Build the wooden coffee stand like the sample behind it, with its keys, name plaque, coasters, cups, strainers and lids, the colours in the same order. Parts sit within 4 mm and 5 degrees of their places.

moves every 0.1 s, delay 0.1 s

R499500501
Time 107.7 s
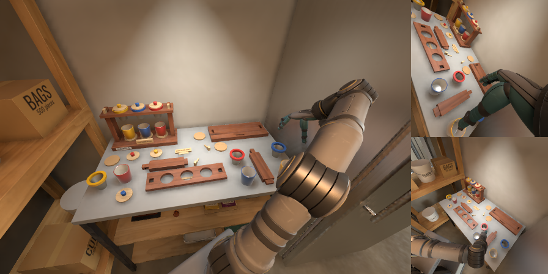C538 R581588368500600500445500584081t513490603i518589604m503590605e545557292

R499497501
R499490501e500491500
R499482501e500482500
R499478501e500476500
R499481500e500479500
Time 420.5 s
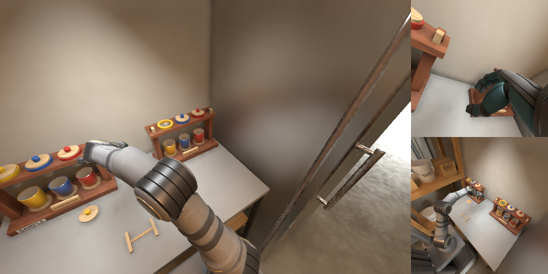C539 R408627367491598518497481598037t513514605i520563605m506564605e480565292

R456537457502494496500
R457538458501495497500
R457539459501495498500
R456541461500496499500
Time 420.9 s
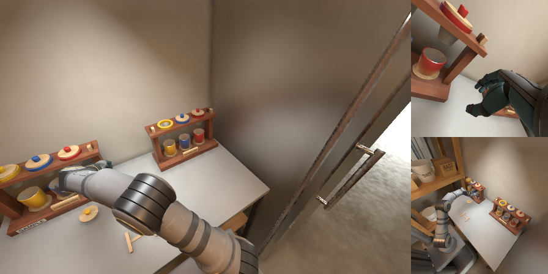C539 R394639353494598520490480597037t513514605i520563605m506564605e470572289

R456542462500496499500
R456543465500495499500
R456543467501494498500
R462541473501495498500
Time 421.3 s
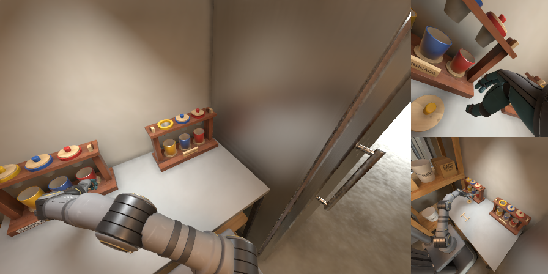C539 R379653341495598520485480597037t513514605i520563605m506564605e460586286

R471537481501496498500
R483528489
R492516495
R497507498500499500500
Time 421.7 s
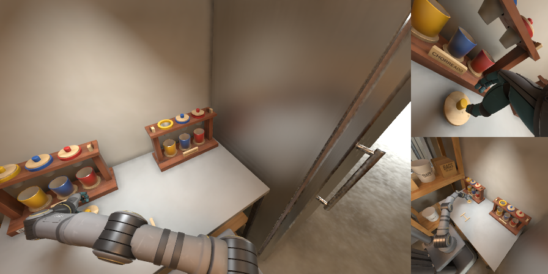C539 R372663336496598520481479596037t513514605i520563605m506564605e455599286

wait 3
R501499501
hold
hold
R501498502
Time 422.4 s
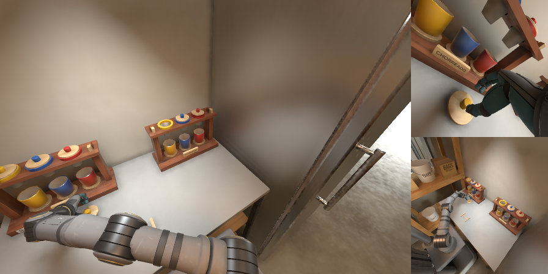C539 R371664336496598520481479596037t513514605i520563605m506564605e454600286

hold
hold
hold
R502507501
R502515501
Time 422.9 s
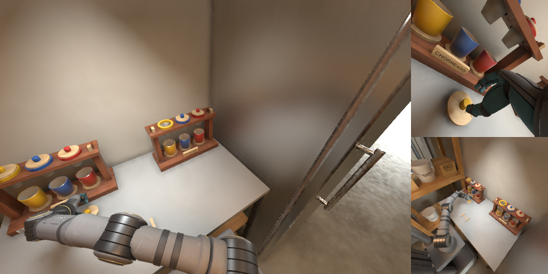C539 R371664336496598520481479596037t513514605i520563605m506564605e454599286

R502520502
R502519502
R502515502
R502512501
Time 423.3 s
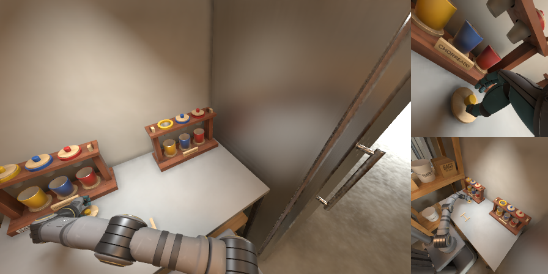C539 R372670336496598520481479596037t513514605i520563605m506564605e454602286

R501508501
R501505500
hold
hold
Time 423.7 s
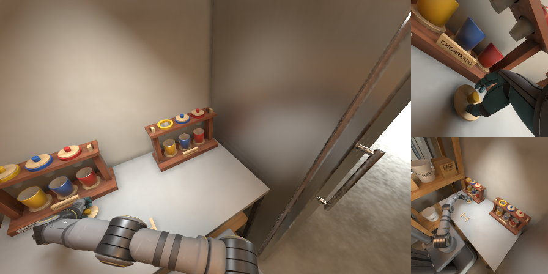C539 R372672336496598520481479596036t512515605i520563605m506564605e453603286

Rt500506500i500495500m499494500
Rt500511500i500489500m499489500
Rt500512500i500488500m500488500
R501502502t500504500i500496500m500496500
Rt501504499i499499499m500498499
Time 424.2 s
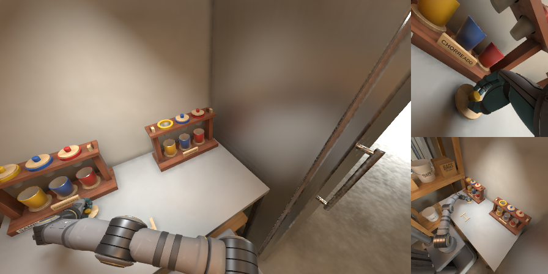C539 R372672336496598520481479596017t512524605i521554606m505554606e453604286

Rt501507497i499498498m500498498
Rt501509497i499496499m500496498
Ri499496499
Ri499495499m500496499
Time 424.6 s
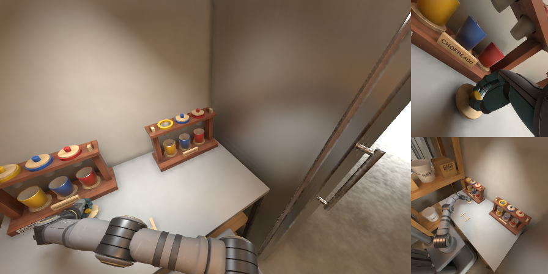C539 R372673336496598520481479596016t513526604i520554605m505554605e453604286

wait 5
R501501500
hold
hold
R501490501
R503478503
R508461509
R516449517
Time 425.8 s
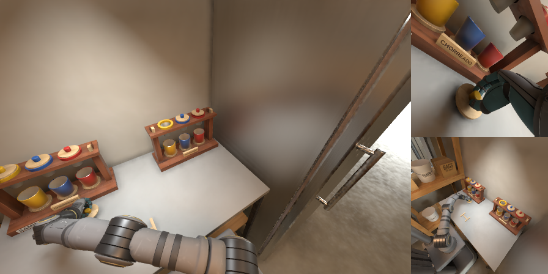C539 R372669337496598520481479596016t513526604i520554605m505554605e454600286

R524444526500499500500
R530444532
R534446537500499500500
R536449539500499500500
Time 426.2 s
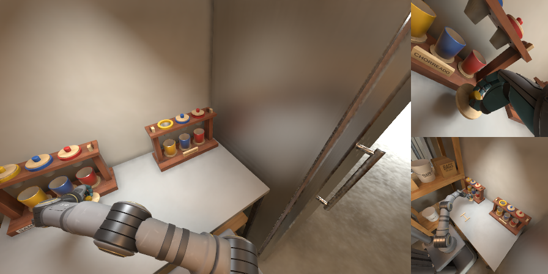C539 R380652345496598520480479596016t513526604i520554605m505554605e462584288

R538451540500499500500t499507498m500496498
R538453541
R539454542500498500500
R539455543
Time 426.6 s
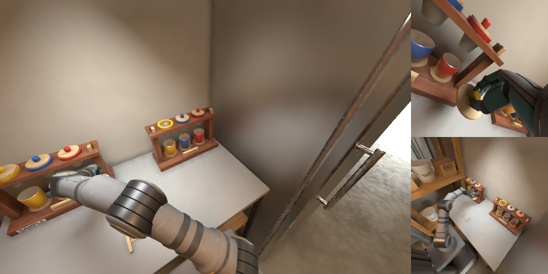C539 R391636357495598520479479595016t512526604i520554605m506554604e471572292

R540457544
R541458545500499499500
R541459546
R542460547500498499500
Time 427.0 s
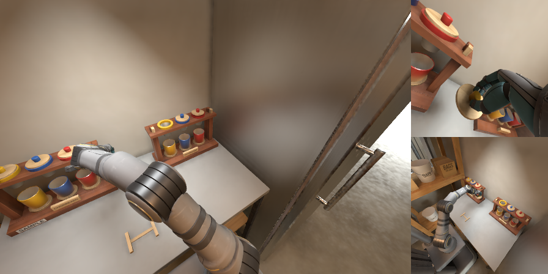C539 R404622371495598520477479595016t511526604i520553605m506554604e481566296

R542462547501498500500
R542464548
R543467550501498500500
R543470551
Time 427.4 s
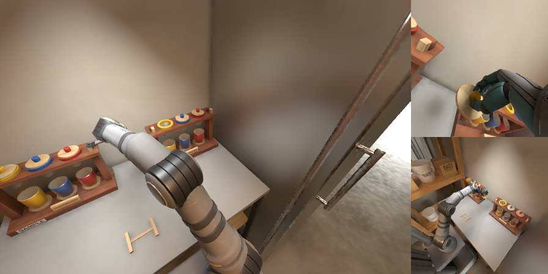C539 R417610386495598520475479595016t511526604i520553605m506554604e488564301

R543474552500498500500
R543478552t501508498
R544482554500498500500
R544489555500498500500
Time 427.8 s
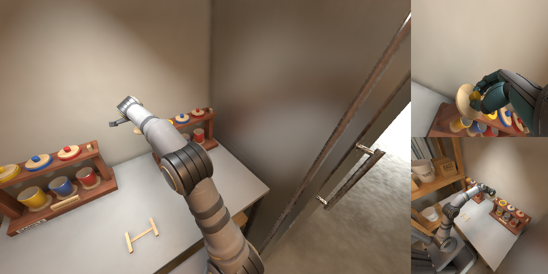C539 R431602403494598520473479594016t511526604i520553605m506554604e492566309

R543498556500498500500
R540508553500498500500
R531518542501498500500
R521523528
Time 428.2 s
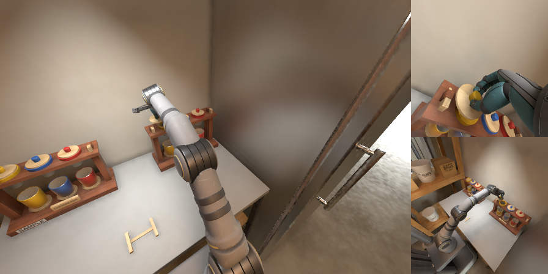C539 R444601420494598519471480593016t512526604i520553605m506554604e495574321

R511518514
R505511506
hold
hold
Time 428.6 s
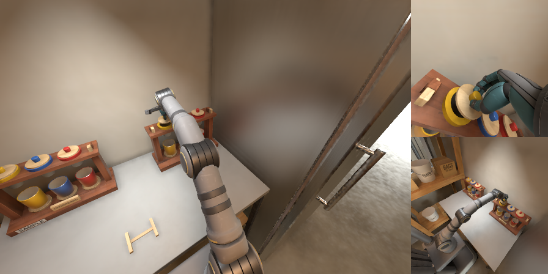C539 R448607426494598520470479593016t512526604i520553605m506554604e496575323

R500500500
hold
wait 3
R500499499t502508498i500496499m499496499
hold
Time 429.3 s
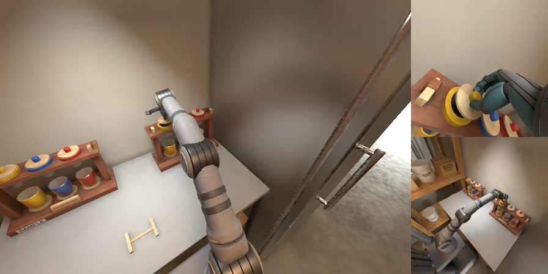C539 R448607426494598520470479593016t512526604i520553605m506554604e496575323

hold
R500499500
hold
hold
hold
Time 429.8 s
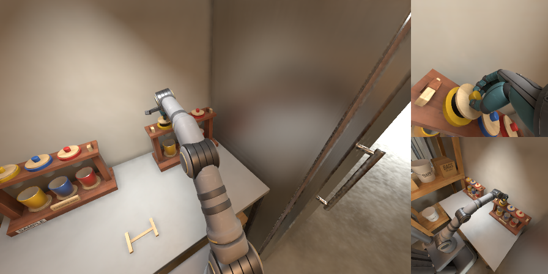C539 R448607425494598520470479593015t512526604i521553605m505553604e496575323

R500504500498500501500
R500509500497500502500
R499512500496500502500
R499511500497500502500
R500509500497500501500
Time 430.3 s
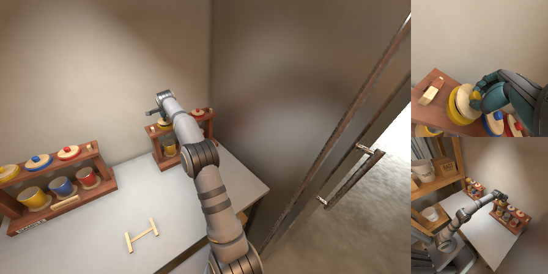C539 R447610425492598517470481594015t512526604i521553605m505553604e496576323

R500508500
R501506501
R500504501
hold
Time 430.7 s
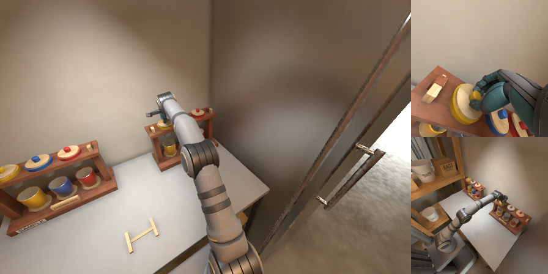C539 R447613425492598515470483594015t512526604i521553605m505553604e496577324

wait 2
Rt500506498i499497499m500498499
Rt500502500i500499500m500499500
Rt500499500i500501500m500501500
Rt500499500i500501500m500501500
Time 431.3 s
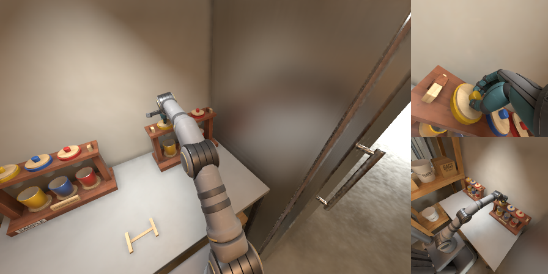C539 R447613425492598515470483594016t512525604i521554605m505554605e496577324

R501500500t500498500i500502500m500502500
Rt500498500i500503500m500503500
Rt500494500i500506500m500506500
Rt501491500i500507500m500507500
Rt501489500m501506500
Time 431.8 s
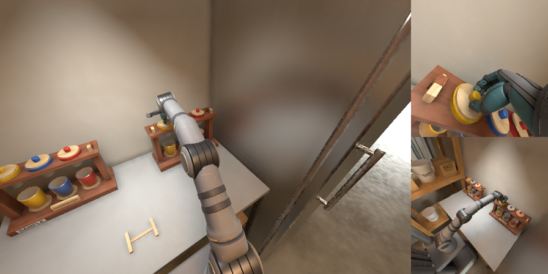C539 R447613425492598515470483594024t512522604i521558605m505558605e496577324

Rt501490500
Rt500492500i499502500
Rt500494501
R500499500t500495501
